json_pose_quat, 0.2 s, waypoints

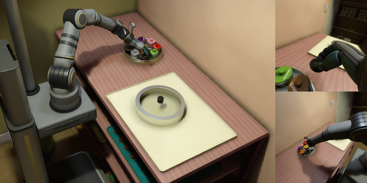R 572 107 102, 58 -11 -81, 6 -98 18, 10, tips 13 26 105, 17 48 105, 4 48 106. Base. Camera -244 -1098 1141, 40 62 -67, 86 -50 5
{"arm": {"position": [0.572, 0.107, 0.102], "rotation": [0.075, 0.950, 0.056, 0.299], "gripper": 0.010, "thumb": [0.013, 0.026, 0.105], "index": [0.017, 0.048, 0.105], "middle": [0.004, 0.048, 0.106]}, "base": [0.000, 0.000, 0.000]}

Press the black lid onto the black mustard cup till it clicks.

{"arm": {"position": [0.564, 0.170, 0.101], "rotation": [0.075, 0.949, 0.056, 0.302], "gripper": 0.000, "thumb": [0.013, 0.034, 0.102], "index": [0.017, 0.043, 0.103], "middle": [0.003, 0.045, 0.104]}, "base": [0.001, 0.001, 0.000]}
